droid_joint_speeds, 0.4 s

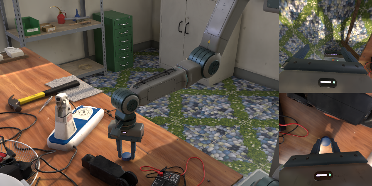R joints 20 7 66 6 -86 -39, 588 -309 26, 0 0 -100, 59 -81 0, 34. L joints 43 0 43 0 -85 0, 725 240 111, 0 0 -100, 0 -100 0, 110. Torso joints 857. Camera 1107 367 686, -58 -68 -45, -76 65 0

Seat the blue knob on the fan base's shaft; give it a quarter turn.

[-0.13, 0.34, 0.50, 0.33, -0.37, 1.21, 1.00, 0.00, 0.00, -0.01, 0.00, 0.00, 0.00, 0.00, 0.000]
